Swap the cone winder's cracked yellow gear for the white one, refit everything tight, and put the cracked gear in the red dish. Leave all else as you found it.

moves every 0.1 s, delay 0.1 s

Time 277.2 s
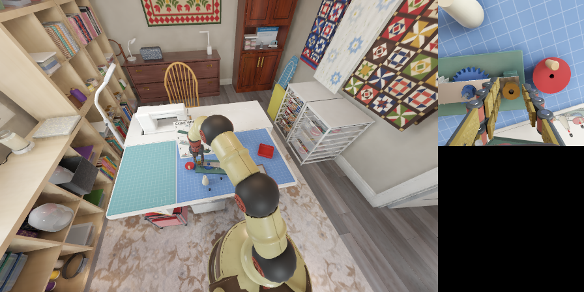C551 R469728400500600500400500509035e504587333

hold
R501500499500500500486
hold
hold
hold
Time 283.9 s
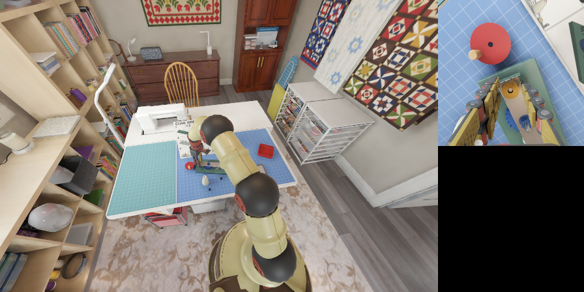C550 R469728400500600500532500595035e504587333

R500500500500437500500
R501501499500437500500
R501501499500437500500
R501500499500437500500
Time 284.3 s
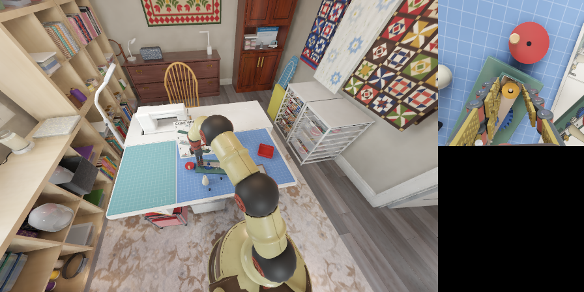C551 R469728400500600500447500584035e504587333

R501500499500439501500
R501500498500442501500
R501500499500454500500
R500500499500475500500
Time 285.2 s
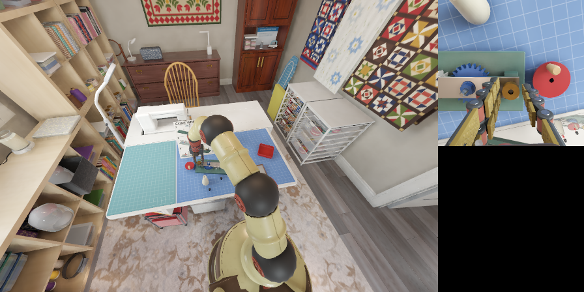C551 R469728400500600500400500504035e504587333

hold
hold
hold
hold
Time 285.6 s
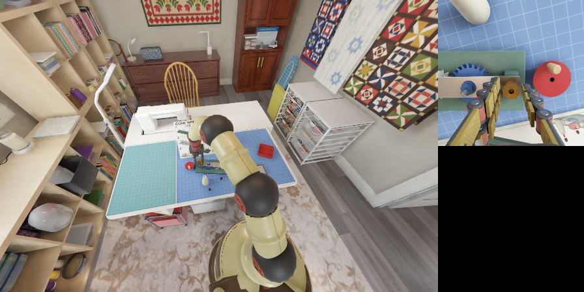C551 R469728400500600500400500504031e504587333

hold
hold
hold
R502500499500500500493
R502500499500509500504
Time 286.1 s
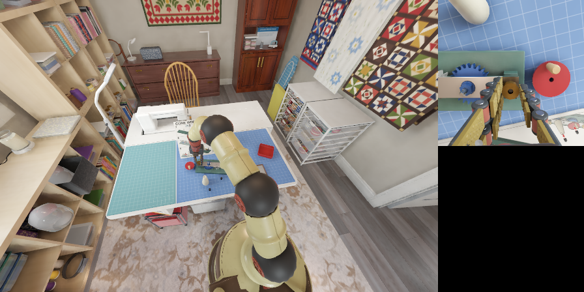C551 R469728400500600500400500504025e504587333

R502500499500529500500
R502500499500548500500
R502500499500558500500
R502500499500562500500
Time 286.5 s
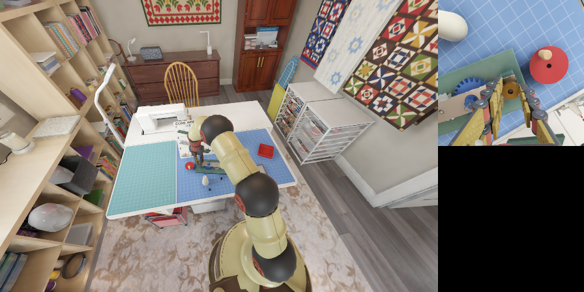C551 R469728400500600500412500548025e504587333

R502500499500564500500
R502500499500564500500
R502500499500563500500
R502500499500563500500
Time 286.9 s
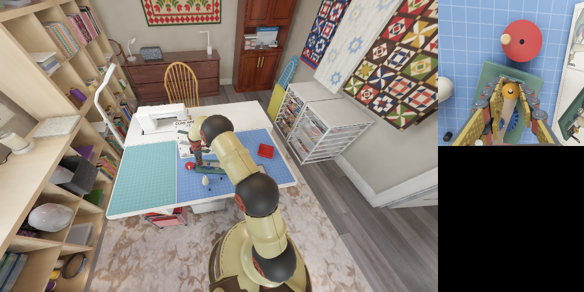C551 R469728400500600500483500598025e504587333

R502500499500563500500
R502500499500563500500
R502500499500564500500
R502500499500564500500
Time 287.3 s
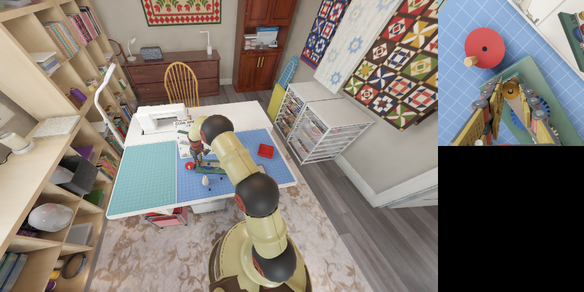C551 R469729400500600500566500575025e504587333

R502500499500563500500
R502500499500563500500
R502500499500563500500
R502500499500563500500
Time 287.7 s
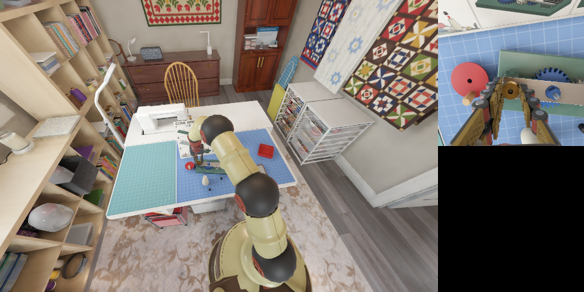C550 R469729400500600500600500496025e504587333

R502500499500563500500
R502500499500563500500
R502500499500564500500
R502500499500564500500
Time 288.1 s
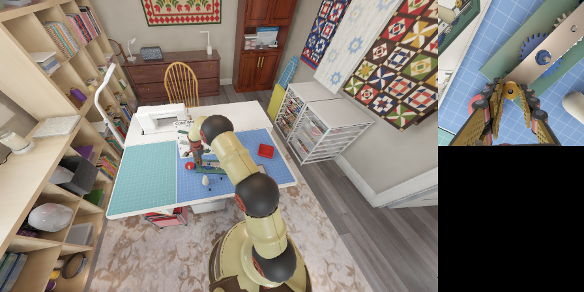C551 R469729400500600500559500420025e504587333

R502500499500563500500
R502500499500561500500
R502500499500558500500
R502500499500546500500
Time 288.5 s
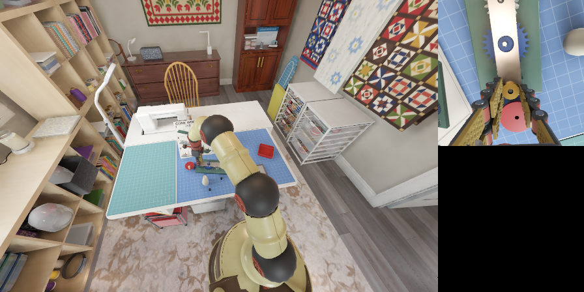C551 R469729400500600500476500403025e504587333

R502500499500525500500
hold
hold
R501500499500500500500
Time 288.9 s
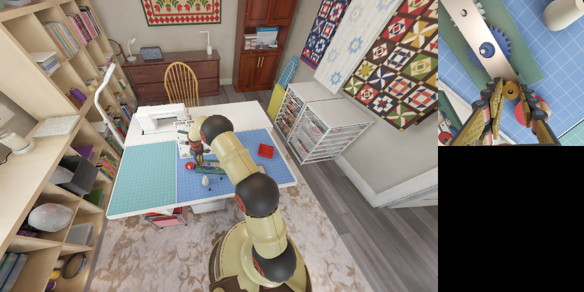C551 R469729400500600500446500416025e504587333

hold
hold
hold
R501500499500500500514
R501500499500500500510
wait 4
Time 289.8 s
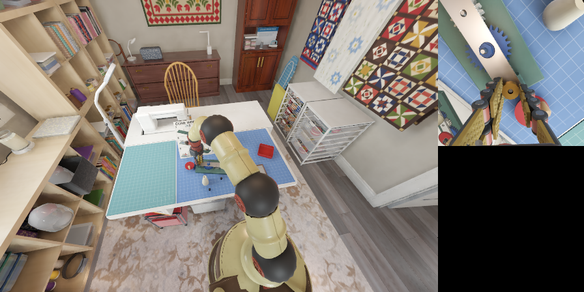C551 R469729400500600500446500416027e504587333

R501500500500499500500
R502500500500484500500
R503500499500464500500
R503500499500448500500
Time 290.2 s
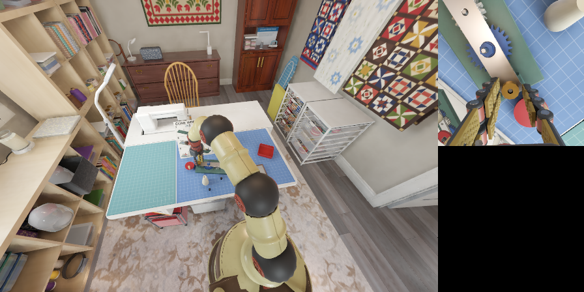C550 R469729400500600500453500412035e504587333

R502500499500440500500
R501500499500437500500
R501500499500437500500
R501500500500437500500
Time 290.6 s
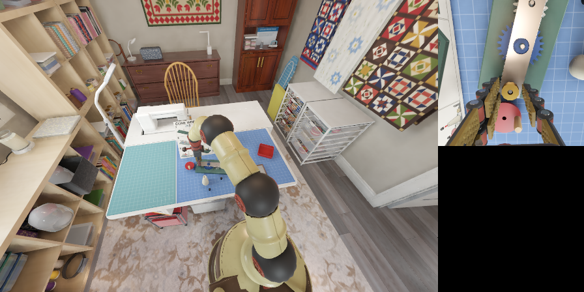C550 R469729400500600500530500405035e504587333

R502500500500437500500
R502500500500437500500
R502501500500437500500
R501500500500437500500
